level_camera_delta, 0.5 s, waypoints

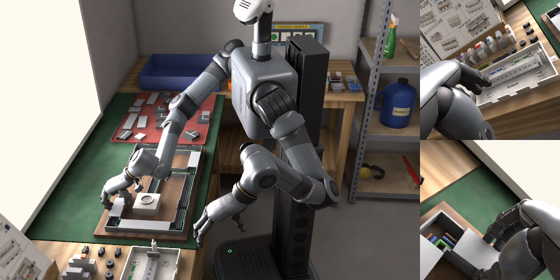R -362 983 1121, -6 100 5, -100 -7 4, 35, tips 16 20 123, 26 72 124, 6 71 124, -14 43 56. L -1 815 815, 0 100 0, 99 0 17, 96, tips 17 13 122, 29 -106 123, 6 -107 125, -18 -107 121. Base. Camera 1839, -2 54 84, 100 4 0

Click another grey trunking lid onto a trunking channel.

R499506501492500492485t503532490i499488497m500481493r500500500 L500500500
